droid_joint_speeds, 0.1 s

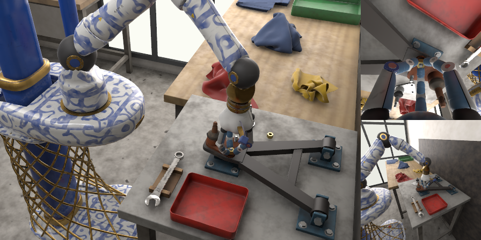R joints -25 44 -42 95 34 58 155, 546 -30 75, -4 2 -100, -100 7 4, 13, tips 0 -15 146, 13 7 147, -13 7 146. Torso joints 520. Base. Camera 692 -812 801, -28 73 -62, 93 36 0

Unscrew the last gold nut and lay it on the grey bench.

[0.20, -0.12, 0.32, 0.00, -0.28, -0.10, -1.25, 1.00, 0.000, 0.000, 0.000, 0.000, 0.000, 0.000, 0.000, 0.000, 0.000, 0.000, 0.000, 0.000, 0.00]
